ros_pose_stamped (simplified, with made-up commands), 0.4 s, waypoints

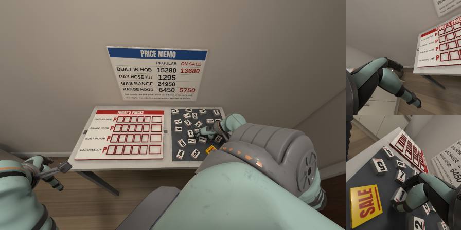R 184 -448 25, 0 0 -100, 89 45 0, 38, tips 13 14 104, 18 64 106, 4 65 105. L 396 82 218, 0 0 -100, -100 0 0, 81, tips 13 10 103, 18 -89 104, 3 -90 105. Base. Head -47 47. Camera 79 -60 631, 42 -50 -76, -73 -69 5
right_pose: {position: {x: 0.1837, y: -0.4480, z: 0.0251}, orientation: {x: -0.523, y: -0.852, z: -0.001, w: 0.001}}
right_gripper: {position: 0.0379}
right_thumb: {thumb_x: 0.0128, thumb_y: 0.0140, thumb_z: 0.1044}
right_index: {index_x: 0.0177, index_y: 0.0645, index_z: 0.1055}
right_middle: {middle_x: 0.0036, middle_y: 0.0646, middle_z: 0.1052}
left_pose: {position: {x: 0.3957, y: 0.0816, z: 0.2181}, orientation: {x: 0.707, y: -0.707, z: -0.002, w: 0.000}}
left_gripper: {position: 0.0806}
left_thumb: {thumb_x: 0.0128, thumb_y: 0.0103, thumb_z: 0.1033}
left_index: {index_x: 0.0178, index_y: -0.0890, index_z: 0.1043}
left_middle: {middle_x: 0.0034, middle_y: -0.0895, middle_z: 0.1053}
base: {forward: 0.0000, left: 0.0000, turn_left: 0.000}
head: {pan: -0.816, tilt: 0.813}

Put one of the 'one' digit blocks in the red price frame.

right_pose: {position: {x: 0.1834, y: -0.4483, z: 0.0336}, orientation: {x: -0.523, y: -0.852, z: -0.001, w: 0.001}}
right_gripper: {position: 0.0199}
right_thumb: {thumb_x: 0.0146, thumb_y: 0.0355, thumb_z: 0.0994}
right_index: {index_x: 0.0168, index_y: 0.0516, index_z: 0.1023}
right_middle: {middle_x: 0.0036, middle_y: 0.0581, middle_z: 0.1033}
left_pose: {position: {x: 0.3958, y: 0.0815, z: 0.2180}, orientation: {x: 0.707, y: -0.707, z: -0.002, w: 0.000}}
